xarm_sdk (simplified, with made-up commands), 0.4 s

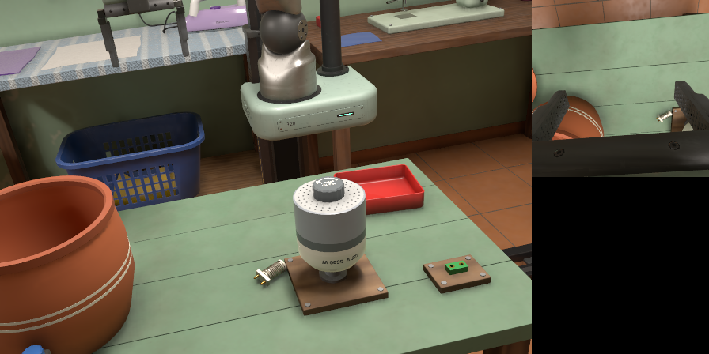R 383 -309 324, 0 0 -100, 0 100 0, 110. Camera 1325 -263 551, -87 12 -47, 19 98 -10
arm.set_servo_cartesian([382.8, -308.5, 323.9, 180.0, 0.0, 180.0])
arm.set_gripper_position(850)

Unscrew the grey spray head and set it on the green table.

arm.set_servo_cartesian([391.1, -303.0, 321.8, 180.0, 0.0, 174.5])
arm.set_gripper_position(513)
